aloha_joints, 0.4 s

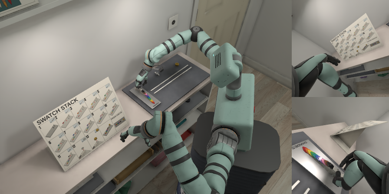R joints 98 72 -88 100 119 -46 -2, 566 -166 73, -1 0 -100, 55 84 0, 6, tips 14 26 90, 15 53 91, 6 36 62. L joints 26 107 29 114 137 -109 73, 421 357 329, 0 0 -100, -100 0 0, 81, tips 13 10 103, 18 -89 104, 3 -90 105. Torso joints 167. Base. Camera 235 859 1184, 19 -64 -75, -96 -29 0
[0.460, 1.869, 0.512, 1.988, 2.385, -1.899, 1.267, 1.00, 0.013, 0.010, 0.103, 0.018, -0.089, 0.104, 0.003, -0.090, 0.105, 1.703, 1.250, -1.533, 1.749, 2.075, -0.805, -0.026, 0.08, 0.014, 0.026, 0.090, 0.015, 0.053, 0.091, 0.006, 0.036, 0.062, 0.167, 0.000, 0.000, 0.000]

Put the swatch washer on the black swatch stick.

[0.460, 1.869, 0.512, 1.988, 2.384, -1.899, 1.266, 1.00, 0.013, 0.010, 0.103, 0.018, -0.089, 0.104, 0.003, -0.090, 0.105, 1.640, 1.519, -1.534, 1.831, 2.171, -0.798, -0.173, 0.15, 0.014, 0.023, 0.090, 0.015, 0.057, 0.091, 0.006, 0.036, 0.062, 0.167, 0.000, 0.000, 0.000]
